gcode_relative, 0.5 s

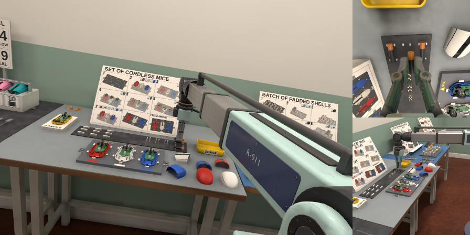R 236 -765 855, 0 0 -100, 0 100 0, 9. Camera 290 207 1275, -2 -94 -33, -99 -3 16

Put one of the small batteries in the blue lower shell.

G91 G1 X62.4 Y110.4 Z5.3 A0.0 B0.0 C0.0 S0.1
